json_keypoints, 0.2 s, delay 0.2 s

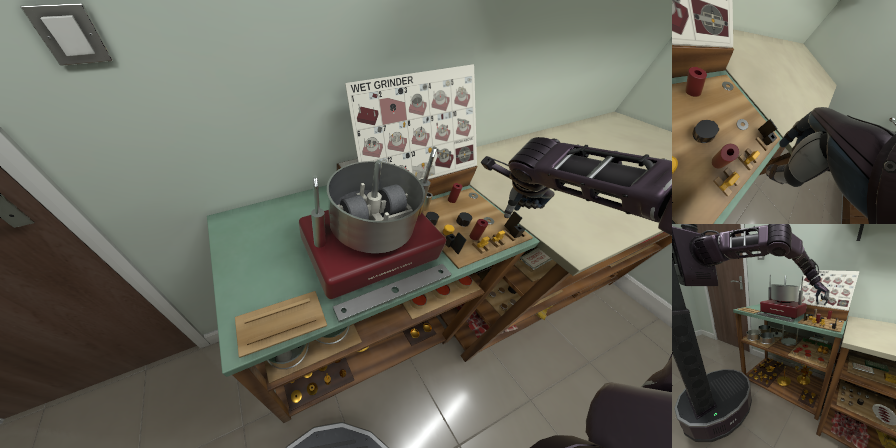R 521 -497 966, -1 -2 -100, 44 -90 1, 17, tips 12 19 105, 13 60 106, 5 37 63, -8 34 55, -18 33 50. Base. Head -8 46. Camera 130 -15 1389, 69 -9 -72, -14 -99 0
{"arm": {"points": [522.8, -495.4, 1086.1, 513.3, -480.9, 965.9, 529.5, -513.9, 966.3], "thumb": [12.5, 18.9, 104.6], "index": [12.6, 59.8, 105.6], "middle": [5.4, 36.8, 62.7], "ring": [-8.1, 34.1, 55.0], "little": [-18.2, 32.7, 49.5]}, "base": [0.0, 0.0, 0.000], "head": [-0.138, 0.803]}

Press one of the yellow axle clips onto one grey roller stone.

{"arm": {"points": [534.7, -524.5, 1023.8, 529.9, -507.0, 903.8, 538.9, -542.3, 903.8], "thumb": [12.4, 18.8, 104.6], "index": [12.5, 59.8, 105.6], "middle": [5.4, 36.9, 62.9], "ring": [-8.1, 34.1, 55.1], "little": [-18.1, 32.7, 49.6]}}
